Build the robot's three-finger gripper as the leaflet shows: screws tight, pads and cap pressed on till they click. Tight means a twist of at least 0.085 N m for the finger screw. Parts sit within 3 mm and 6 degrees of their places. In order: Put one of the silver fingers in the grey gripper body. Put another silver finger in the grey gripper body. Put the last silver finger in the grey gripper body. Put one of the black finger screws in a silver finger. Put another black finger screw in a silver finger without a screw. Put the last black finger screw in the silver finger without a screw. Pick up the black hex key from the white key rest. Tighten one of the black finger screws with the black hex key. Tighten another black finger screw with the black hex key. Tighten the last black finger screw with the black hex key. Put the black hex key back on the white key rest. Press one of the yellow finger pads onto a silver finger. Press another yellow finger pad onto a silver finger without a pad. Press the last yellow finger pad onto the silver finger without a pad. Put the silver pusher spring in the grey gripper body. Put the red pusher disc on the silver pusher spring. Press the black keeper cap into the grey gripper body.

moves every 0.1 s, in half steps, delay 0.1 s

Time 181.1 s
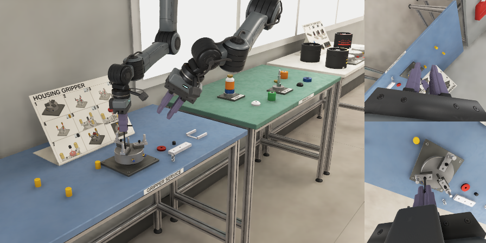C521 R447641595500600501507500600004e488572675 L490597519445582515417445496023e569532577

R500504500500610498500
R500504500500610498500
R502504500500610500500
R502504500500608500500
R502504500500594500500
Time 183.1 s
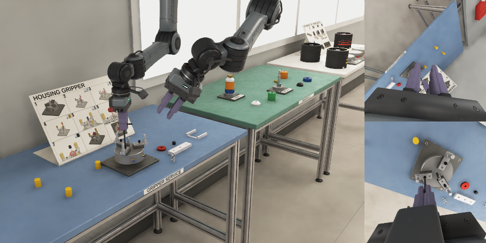C521 R448639595500600501498499600004e488572675 L490597519445582515417445496023e569532577

R500500500500388498500
R500500500500388498500
R500500500500390500500
R498500500500390500500
R500500498500388498500e476496487
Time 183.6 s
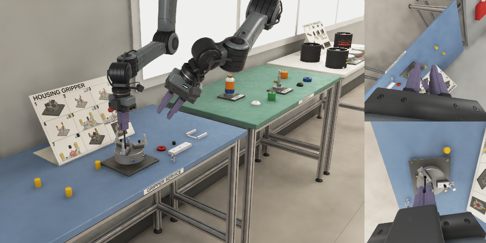C521 R448639596499600500411499546004e485572676 L490597519445582515417445496023e569532577

R500500498500388498500
R498498500500388500500
R502500500500390500500
R502500500500390500500
R500500498502388500500
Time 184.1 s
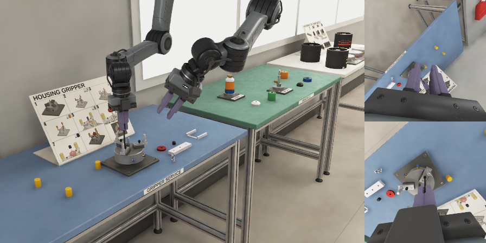C521 R448639595499600499417499444004e477571674 L490597519445582515417445496023e569531577

R500500498502388500500
R500500498500390498500
R500500500500390498500
R500500500500390500500e441478494
R500500500500388500500
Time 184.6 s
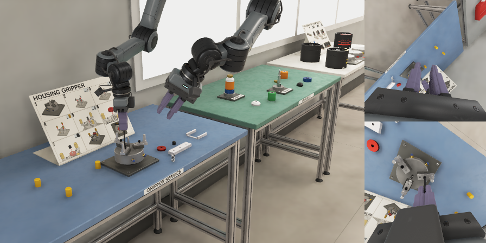C521 R448639595500600499509499400004e462566671 L490597519445582515417445496023e569531577

R500500502502388500500e449476494
R498498500500388500500
R502500500500394498500
R500500500500416498500e470482495
R500500500500440500500
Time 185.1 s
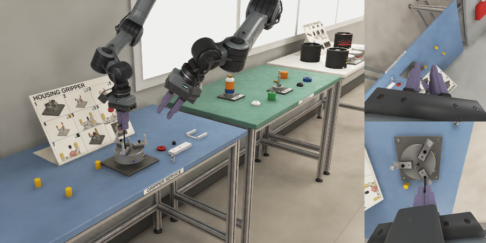C521 R448639595500600500592500460004e447559669 L490597519445582515417445496023e569531577

R502500501500468500500
R500498500500490500500
hold
hold
R500502500
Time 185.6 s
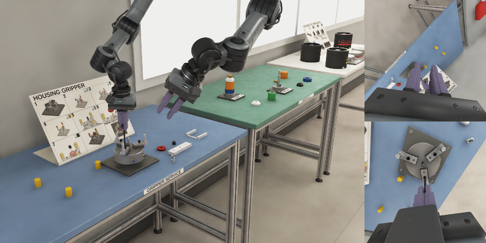C521 R448639595500600500599500487004e445558669 L490597519445582515417445496023e569531577

R500504498
R500504500
R500504500
R500506500
R500508500500506500500
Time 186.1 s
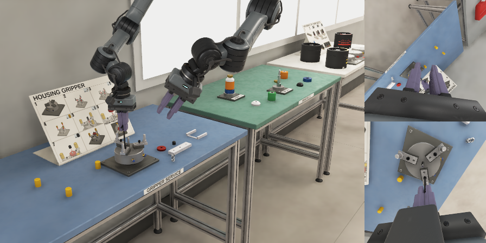C521 R448640595500600500599500487004e445558669 L490597519445582515417445496023e569531577

R500506500500530500500
R500502500500560500500
R500502498500586500500e535522508
R500502498500602500500
R500502500498608500500e550528510
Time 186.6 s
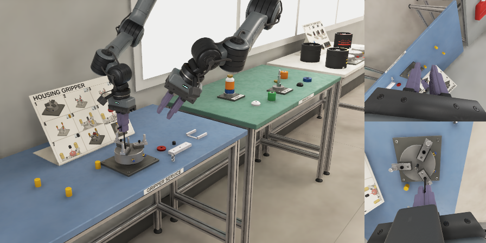C521 R447641595500600500580500440004e449561669 L490597519445582515417445496023e569531577

R500502500498610500500
R500502500500612500500
R500502498500612500500e565522505
R500502498500612500500
R500502500500610500500
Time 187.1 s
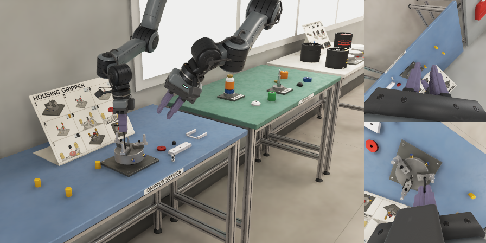C521 R447641595500600500487500401004e465568671 L490597519445582515417445496023e569532577

R500502500500610500500
R500502500498610500500
R500502500498612500500
R500502500498612499500
R500502500498612500500
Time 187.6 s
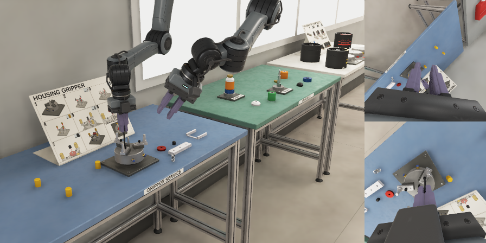C521 R447641595500600501407500462004e478571674 L490597519445582515417445496023e569531577

R500502500498610500500
R500502500498610500500
R500502500500612500500
R500502500500612500500
R500502500500612500500
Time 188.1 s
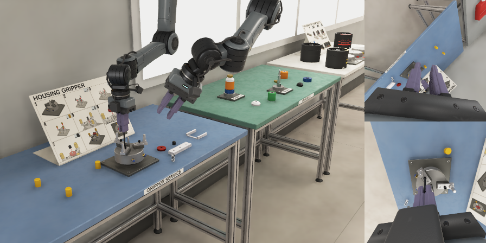C521 R447641595500600500422500562004e485572676 L490597519445582515417445496023e569531577

R500502500500610502500
R500502500500610502500
R500502500500612500500
R500502500500612500500
R500502500500610500500
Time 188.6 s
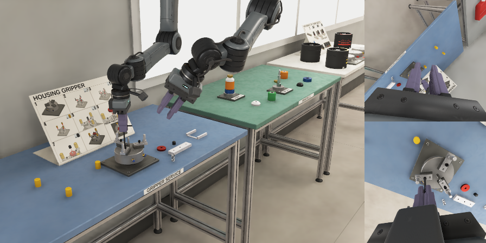C521 R447641595500600500516500599004e489572674 L490597519445582515417445496023e569531577

R500504500500610500500
R500504500500610500500
R502504500500610502500
R502504500500610502500
R500504500500608500500
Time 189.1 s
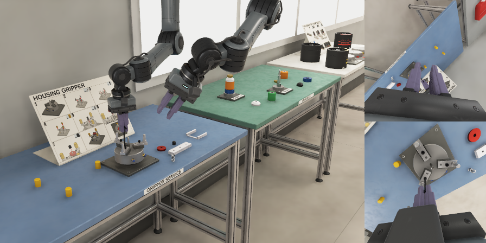C521 R447641595500600500594500535004e491571668 L490597519445582515417445496023e569531577

R500504500500594500500e519492467
R502502500500574500500
R500494500500542500500
R500488500500510500500
R500488500500484500500
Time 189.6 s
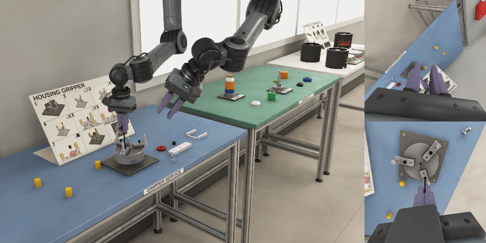C521 R447641595500600500595500470004e494569660 L490597519445582515417445496023e569531577

R500496500500462500500
R500500500500430500500
R498500500498400500500
R498500500498390499500
R500500500500388498500
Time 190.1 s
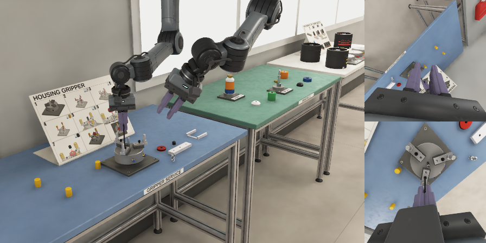C521 R447640595500600500595500532004e491571666 L490597519445582515417445496023e569531577

R500498500500390500500
R500498500500388500500
R500500500498388499500
R500500500498390499500
R500500500500390500500
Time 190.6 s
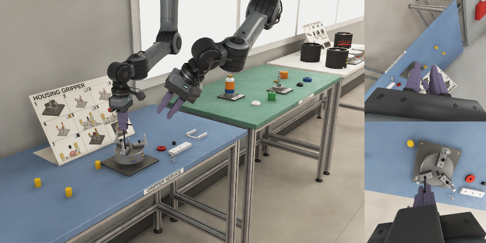C521 R447639595500600500517500598004e489572673 L490597519445582515417445496023e569531577

R498500500500388500500
R498500499500388500500
R500500500500390500500
R500500500500390500500
R500500500500388498500
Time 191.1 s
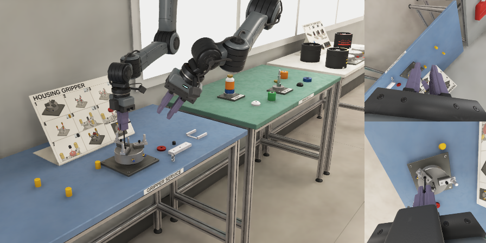C521 R447639595499600500422499563004e487572676 L490597519445582515417445496023e569531577

R500500498500388498500
R500500498500388500500
R500500498500390500500
R500500500500390500500
R500500500500388500500e466496486
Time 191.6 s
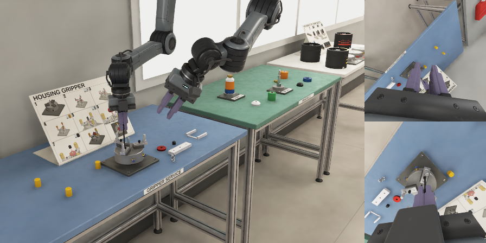C521 R447639595500600500404500472004e482572675 L490597519445582515417445496023e569531577

R500500500500388500500
R500500500502390500500
R502500500502388500500
R501500498500388498500
R500500500500390498500
